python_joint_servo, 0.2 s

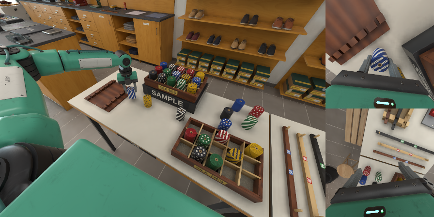R joints 103 47 -91 66 -85 101 -93, 704 -421 262, 0 1 -100, -92 -40 0, 110. L joints 107 67 -120 94 96 -75 64, 579 480 74, 1 0 -100, 63 -77 1, 49. Torso joints 614. Base. Camera 127 35 563, 61 29 -74, 43 -90 0
right.servo_j([1.801, 0.815, -1.591, 1.157, -1.480, 1.766, -1.631])
right.gripper.move(0.110)
left.servo_j([1.870, 1.169, -2.091, 1.642, 1.667, -1.307, 1.116])
left.gripper.move(0.049)
torso.move(0.614)
base.move(0.000, 0.000, 0.000)

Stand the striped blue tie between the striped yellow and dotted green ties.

right.servo_j([1.798, 0.817, -1.591, 1.159, -1.480, 1.763, -1.631])
left.servo_j([1.944, 1.173, -2.057, 1.687, 1.689, -1.411, 0.938])
left.gripper.move(0.040)
torso.move(0.615)
